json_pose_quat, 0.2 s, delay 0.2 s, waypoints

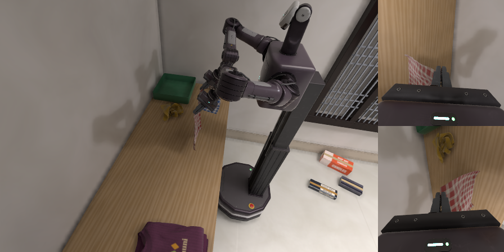R 462 -76 429, 61 0 -79, -79 1 -61, 2. L 463 163 430, 61 16 -77, 79 -6 61, 2. Base. Camera 347 992 1145, 13 -70 -70, -98 -20 2
{"right": {"position": [0.462, -0.076, 0.429], "rotation": [0.230, -0.667, 0.670, -0.228], "gripper": 0.002}, "left": {"position": [0.463, 0.163, 0.430], "rotation": [0.171, 0.667, 0.665, 0.289], "gripper": 0.002}, "base": [0.000, 0.000, 0.000]}

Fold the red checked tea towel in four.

{"right": {"position": [0.462, -0.076, 0.428], "rotation": [0.230, -0.666, 0.672, -0.228], "gripper": 0.000}, "left": {"position": [0.463, 0.163, 0.429], "gripper": 0.000}}
